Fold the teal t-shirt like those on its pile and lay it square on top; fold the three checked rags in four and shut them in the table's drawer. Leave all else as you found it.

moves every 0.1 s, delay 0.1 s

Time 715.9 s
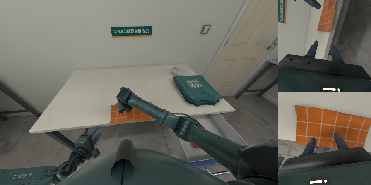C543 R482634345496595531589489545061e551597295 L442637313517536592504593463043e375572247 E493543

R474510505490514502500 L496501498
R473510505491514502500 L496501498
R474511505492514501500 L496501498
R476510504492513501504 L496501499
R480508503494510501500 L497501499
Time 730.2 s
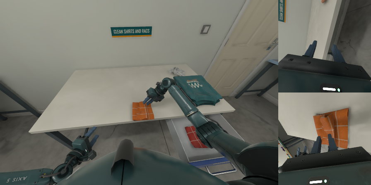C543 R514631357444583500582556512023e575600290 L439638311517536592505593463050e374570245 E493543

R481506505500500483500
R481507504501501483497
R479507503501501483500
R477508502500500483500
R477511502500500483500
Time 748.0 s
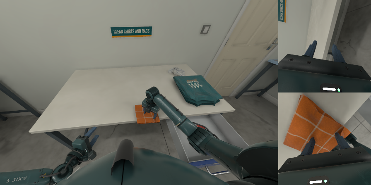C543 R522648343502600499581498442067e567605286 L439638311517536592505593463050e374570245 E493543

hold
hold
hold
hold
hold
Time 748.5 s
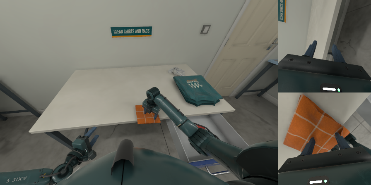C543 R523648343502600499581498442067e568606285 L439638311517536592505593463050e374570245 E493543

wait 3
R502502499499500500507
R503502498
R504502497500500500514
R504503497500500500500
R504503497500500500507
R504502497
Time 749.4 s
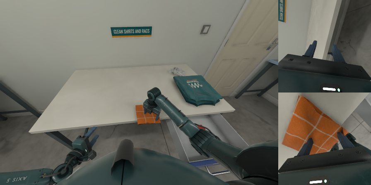C543 R524648342501600499581498442086e569606284 L439638311517536592505593463050e374570245 E493543

R504502497499500500507
R504502497
R504502498499500499507
R504502497
R504503497500500500507
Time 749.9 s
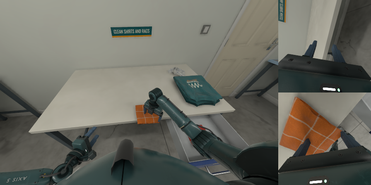C543 R526648341501600499581498442102e570606283 L439638311517536592505593463050e374570245 E493543

R505503497
hold
R502502498
hold
hold
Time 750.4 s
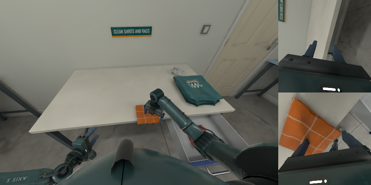C543 R527648340500600500582500442109e572607282 L439638311517536592505593463050e374570245 E493543

hold
hold
hold
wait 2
R501492499499500498497
R501482499499500498492
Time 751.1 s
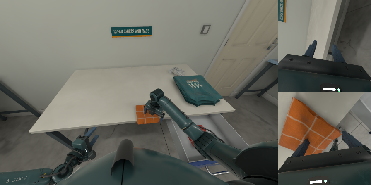C543 R527648340500600500582499442109e572607282 L439638311517536592505593463050e374570245 E493543

R500475500500496499500
R499475500502491499497
R498477501504487499500
R497480501504485500496e511491509
R496483500505484500500e516487511
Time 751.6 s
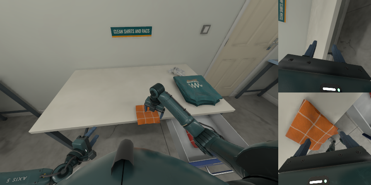C543 R527637340502600502587499452098e573605285 L439638311517536592505593463050e374570245 E493543

R495485500505483500496e516486511
R494488500505483500500e511490508
R494491500505483500500e508494505
R494493500505483499500
R495494501506484498495
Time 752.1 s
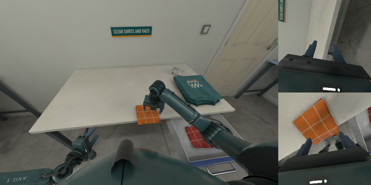C543 R524629340500599512598502481090e580599290 L439638311517536592505593463050e374570245 E493543

R495495501506484498500
R495495501506484497497
R494496500506484497500
R494496500506484497497
R494496500506484498500
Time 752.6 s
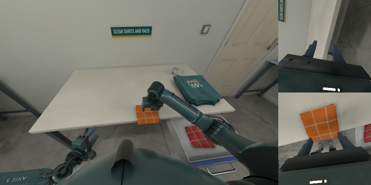C543 R521626340500597523599497511082e582597291 L439638311517536592505593463050e374570245 E493543

R494496500507484498497
R493497500507484497500
R493497500506484497500
R492497500506484498500
R493498500506484498495
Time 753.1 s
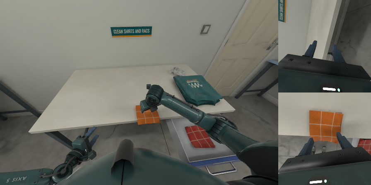C543 R518624340496594533591490539076e585595292 L439638311517536592505593463050e374570245 E493543

R493499500506485497500
R493499500505487497500
R494499500504489498500
R496499500503492499500
R498500499502496500500
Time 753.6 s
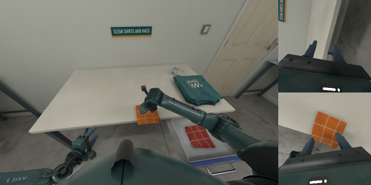C543 R514624340492591540579481559071e587593292 L439638311517536592505593463050e374570245 E493543

hold
hold
hold
B499498500
B494493500
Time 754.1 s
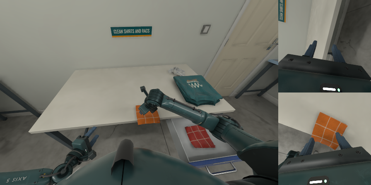C543 R514623340490590542576480562071e587593292 L439638311517536592505593463050e374570245 E493543

R501500500 B488486500
B481478500
B476473500
B472469500
B471467499
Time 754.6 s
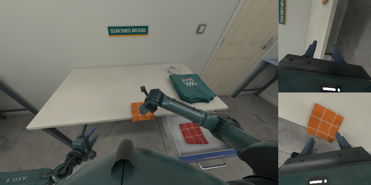C543 R514624340490590542576480562071e586593293 L439638311517536592504593463050e372570246 E493543

B471467499
B473469500
B476474500
B481479500
B488486500
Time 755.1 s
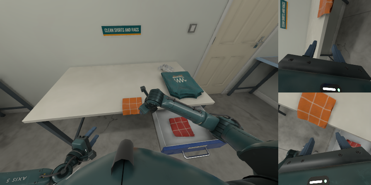C543 R514623340489590542576480562071e586593293 L438638311517536592504593463050e372570246 E493543

B495493500
hold
hold
hold
hold
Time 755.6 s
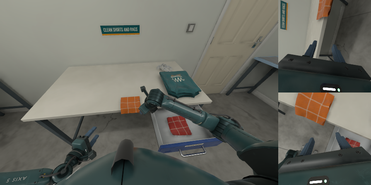C543 R514623340490590542576480562071e588593292 L439638311517536592505593463050e374570245 E493543

R500502500502498499500 L503501502
R499505501505496497500 L506502505500500500503
R498507502507494496500 L509502508
R498508502509492495500 L511503510500499501500
R498510502511491494500 L513504512
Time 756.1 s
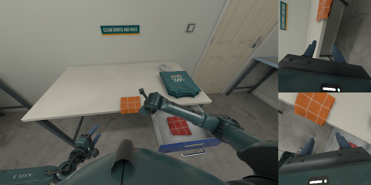C543 R513626341491587548570472565071e588593292 L441639314517536592505593463053e375572247 E493543

R497511502511491494500 L515505512500499500500
R497511503511490494500 L515504512501499500500
R497511503512490493500 L514504512501499501504
R497511502512490493500 L514504513
R497511502512491494500 L514504513500499500500
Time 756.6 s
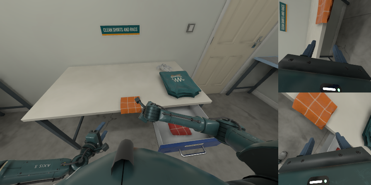C543 R512631342491577564553450568071e589594290 L449641320515535593504593464057e381579254 E493543

R497511502512491494500 L515504513500499500500e513509515
R497510502511490493500 L515504512500499500504e513508516
R496510502511490493500 L515504512
R496510502512490494500 L514505512500499501500
R496510501512490494500 L515504513
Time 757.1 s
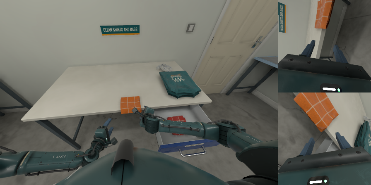C543 R510637343487563577533430563071e590595288 L457643327513535593505593464061e387583261 E493543

R497511501512490493500 L515504513501500501504
R496511501511490493500 L515504513501499500500
R496510501511490494500 L514504512
R496510502512490494500 L514504512
R496510501512491494500e499500500 L514504512500499501504
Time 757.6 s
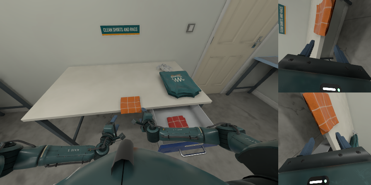C543 R508642344478548585513415551071e591597286 L465645334511534593505594466065e395588266 E493543

R496510501511491494500e498500501 L514504512
R496508501510492494500 L513504511
R497507500508493495500 L510503509
R498505500505495497500 L507502506
R499503500503497498500 L504501503
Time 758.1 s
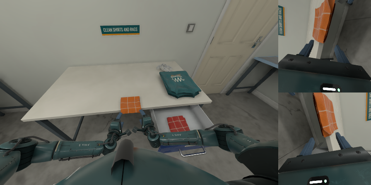C543 R506647344469535589497407535071e590597285 L471647340510534594504594466069e402592271 E493543

hold
R499500500500500500500
R500500500
hold
R500502503 L500502503
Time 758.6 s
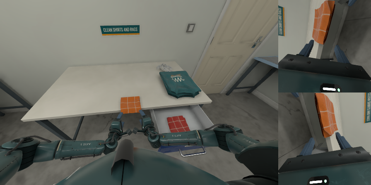C543 R506647344469533589496406534071e590598285 L472647340510534594504594466069e403592271 E493543

R498505507500500500503 L500504506501500500504
R496507511 L500507510e506500506
R496507513 L499508513
R496506515 L499506516
R495504517 L500504517
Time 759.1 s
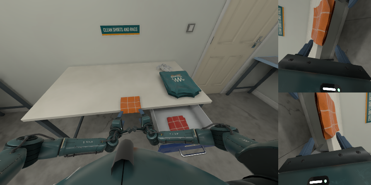C543 R504650349468533589496406534074e587598286 L472650345510533594504594466073e405592273 E493543

R495502518 L500501518
R495500518 L500500518499500500503
R495500518 L500500518
R495500518 L500500519
R495500518e490496508 L500500519
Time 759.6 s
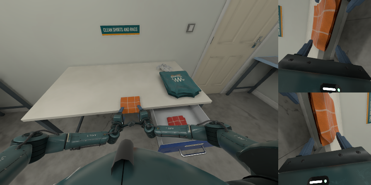C543 R501651359469533589496406534074e583598289 L472651355510534594504594466076e409592276 E493543

R496500516e491495508 L501500517
R497500513 L501500514
R499500509 L500500510
R499499505 L500500505
hold
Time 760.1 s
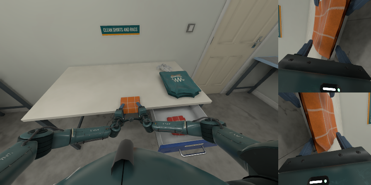C543 R500651366469533589496406534074e578597292 L472651362510534594504594466076e412591279 E493543

L500500500
hold
R500500500500500501496 L500500500500500500493
R500498500 L500497500
R500496499500500500496 L500495499500500500495
R500495496 L500496496
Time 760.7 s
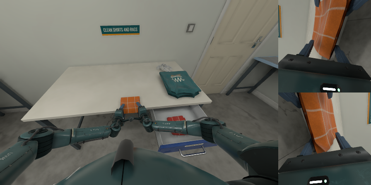C543 R500651366468533589496406534070e578597293 L472651362510534594504594466069e412591279 E493543

R501498493500500500494 L501498493500500500493
R501500492 L501499492
R501500492500500500492 L501499492500500500493e498499500
R501499492 L500499492e498499500
R501498492500500500488 L500498493500500500488e497499499
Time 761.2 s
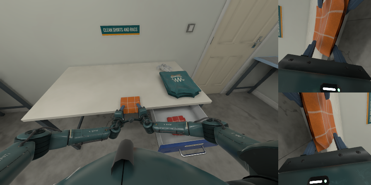C543 R500650363468533589496406534052e580597292 L472649359510534594504594466052e410590278 E493543

R501497493 L501497493
R501496494500500500484 L501496494500500500483
R501496496 L501496495
R500496496500500500483 L500496496501500500483
R500496497 L500496497
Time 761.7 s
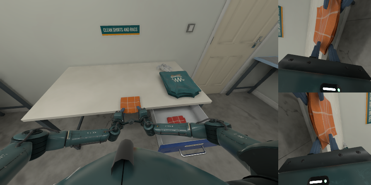C543 R501648359468533589496406534027e582597291 L473648356510534594504594466027e409590278 E493543

R500497498500500500491 L500497499500500500491
R500499500500500500493 L500499500500500500493
R500500500500500500495
L500501499
hold
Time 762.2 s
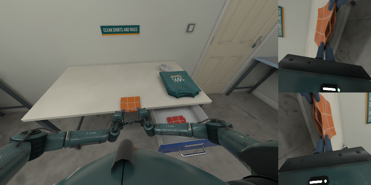C543 R501647358468533589496406534005e583596291 L473647355510533594504594466007e408590277 E493543

hold
hold
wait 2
R500495501497500499500 L500495501497500500500
R500489502495500499500 L500489502494500500500
R500482504492500499500 L499481504492500499500
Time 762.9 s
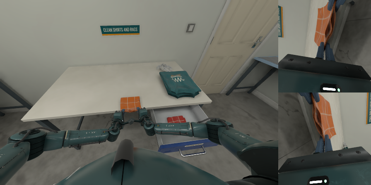C543 R501645358469536588496407536005e584596291 L473645355510536593504593464007e408589277 E493543

R501478504490500499490 L499478504490500499500
R500473505487500498500 L498474505488500499500
R500472505486500498500e506472520 L499472505486500499500e490469515
R499471504485500498500e504469521 L499471504485500499500e492466515
R500471503485500498500 L499471503485500499500e493466513
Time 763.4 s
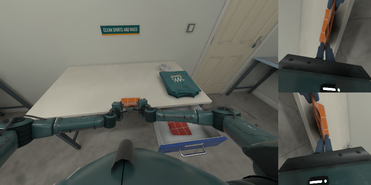C543 R501632361470554579494417555004e587585299 L472632357511554583506583445007e402577283 E493543

R500470502485500498500 L499470501485500498500
R500470500485500498500 L500470500485500498500
R500469498486500498500 L500469499486500499500
R500468497486500498500 L500469498486500499500
R501471496486500498500 L500471497486500499500
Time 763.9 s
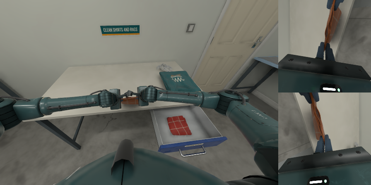C543 R501616361472574562491434575004e588571307 L472616357513573567508566425007e399561288 E493543

R501475494487500498500 L500475494487500499500
R502480487489500499500 L501480486489500499500
R503484479491500499500 L502485479491500499500
R503489478494500499500 L502489478494500499500e496490498
R503493482496500499500 L502493481495499500500e495491498
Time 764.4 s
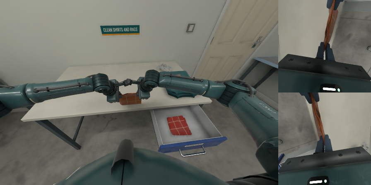C543 R501604354474585546490450586004e588562310 L473604351515585551510550414007e398551289 E493543

R502497489497500499500e504495500 L501497489
L500500496499500500500
hold
hold
hold
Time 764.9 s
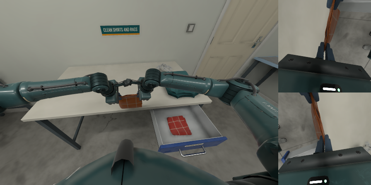C543 R502603350474586543490453588004e589560310 L473603347515586548510547412007e397548289 E493543

hold
hold
hold
hold
hold
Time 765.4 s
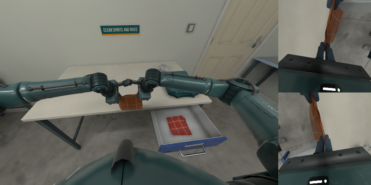C543 R502603350474586543490453588004e589560310 L473603347515586548510547412007e397548289 E493543

hold
hold
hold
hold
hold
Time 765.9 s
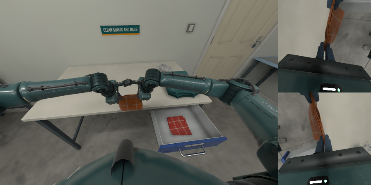C543 R502603350474586543490453588004e589560310 L473603347515586548510547412007e397548289 E493543

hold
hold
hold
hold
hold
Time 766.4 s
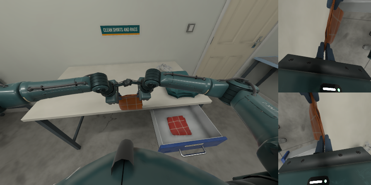C543 R502603350474586543490453588004e589560310 L473603347515586548510547412007e397548289 E493543

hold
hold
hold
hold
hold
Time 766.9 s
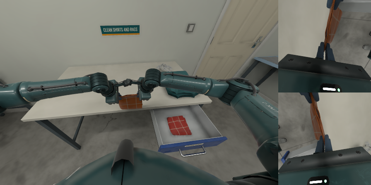C543 R502603350474586543490453588004e589560310 L473603347515586548510547412007e397548289 E493543

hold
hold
B500498500
B500495500
B499491500
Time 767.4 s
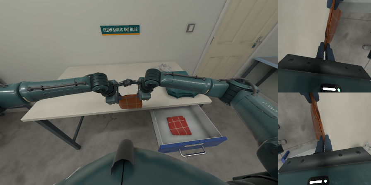C543 R502603350474586543490453588004e589560310 L473603347516586548510547412007e397548289 E493543

B498487500
L500500500 B498483500
B497480500
B497477500
B497475500
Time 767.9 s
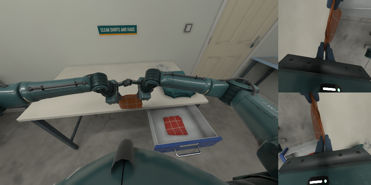C543 R502603350474586543490453588004e588560310 L473603347516586548510547412007e396548289 E493543

B496472500
B496469500
B496467500
B495465500
B495464500
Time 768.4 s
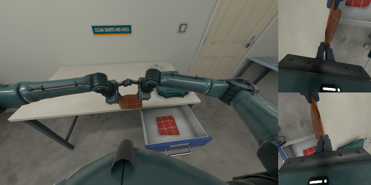C543 R502603350474586543490453588004e587560310 L473603347515586548510547412007e395548289 E493543

B495462500
B495461500
B495461500
B495461500
B495460500
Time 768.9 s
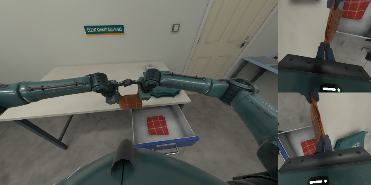C543 R502603350474586543490453588004e589560310 L473603347515586548510547412007e397548289 E493543

B495460500
B495461500
B495463500
B495464500
B495465500
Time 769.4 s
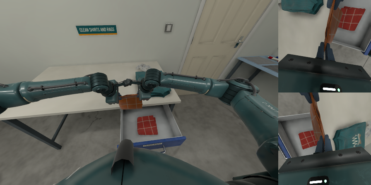C543 R502603350474586543490453588004e587560310 L473603347515586548510547412007e395548289 E493543

B495467500
B496469500
B497472500
B497474500
B497477500
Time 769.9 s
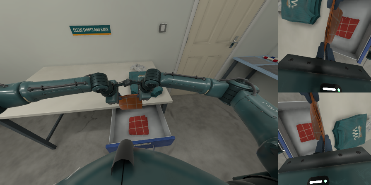C543 R502603350474586543490453588004e587560310 L473603347515586548510547412007e396548289 E493543

B497480500
B498484500
B498487500
B499491500
B499494500
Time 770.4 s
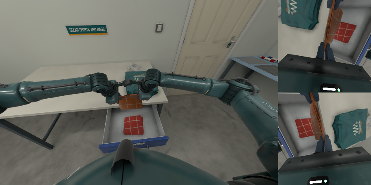C543 R502603350474586543490453588004e589560310 L473603347515586548510547412007e397548289 E493543

hold
hold
hold
R500500500 L500500500
hold
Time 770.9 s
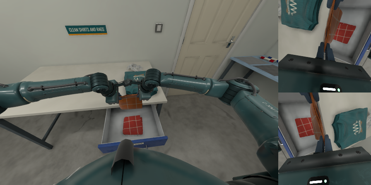C543 R502603350474586543490453588004e589560310 L473603347515586548510547412007e397548289 E493543

hold
hold
hold
R500505501 L500505501
R500510503 L500510503
R500516505 L500517505
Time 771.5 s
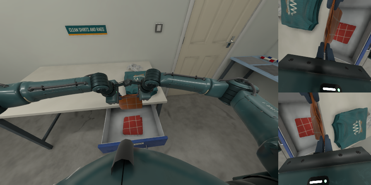C543 R502604351474586543490453588004e589560310 L473604347515586548510547412007e397549289 E493543

R500520507 L500520507
R500523508 L500523508
R499525508 L499525508
R499525509 L499526509
R500526509 L500525509
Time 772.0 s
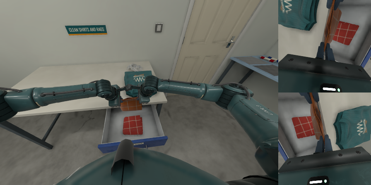C543 R502615354474586543490453588004e587565309 L473615351515586548510547412007e400554290 E493543

R500525510 L500525510
R499525510 L499525510499500500500
R498524511499500501500 L499525510
R498525511 L499525511e509509503
R499525510499500500500 L499525510500500499500
